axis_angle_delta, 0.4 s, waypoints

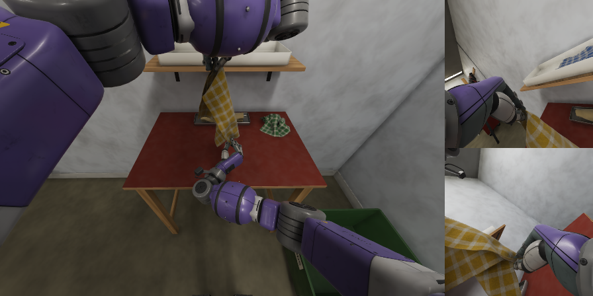R 540 -35 173, 99 3 11, 1 -98 20, 0, tips 12 39 125, 17 51 125, 3 49 126, -13 47 122. L 577 21 442, 30 36 -88, -57 -67 -47, 0, tips 15 -40 125, 22 -52 126, 3 -49 126, -12 -47 122. Base. Head 0 46. Camera 103 0 582, 70 0 -72, 0 -100 0

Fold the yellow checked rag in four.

right position: -0.5 -2.0 0.5; rotation: 0.35 -0.18 0.92 12.7; gripper: 0.0; thumb: 0.6 2.5 -1.0; index: 0.2 -1.7 -0.7; middle: 0.1 -0.7 -0.3; ring: 0.0 0.0 0.0
left position: -0.4 -0.4 -0.4; rotation: -0.13 0.11 -0.99 5.4; thumb: 0.3 -2.5 -1.0; index: -0.2 1.6 -0.7; middle: 0.2 0.8 -0.4; ring: 0.0 -0.1 0.0
base: 0.0 0.0 0.0
